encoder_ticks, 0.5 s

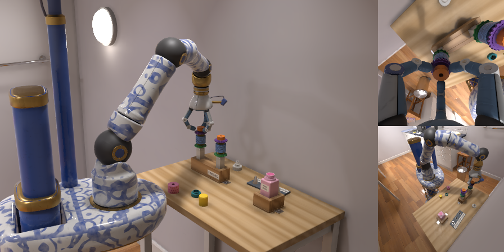R joints -9 34 38 88 -22 66 -172, 468 289 169, 0 1 -100, -73 -69 0, 38, tips 0 -27 133, 23 13 132, -23 13 132. Torso joints 514. Base. Camera -187 -1230 725, 35 88 -31, 93 -37 0
1948,2431,2484,3044,1802,2803,88,38,0,-27,133,23,13,132,-23,13,132,514,0,0,2048

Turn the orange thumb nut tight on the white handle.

1944,2425,2476,3047,1809,2802,123,26,0,-22,133,18,10,133,-18,10,133,514,0,0,2048
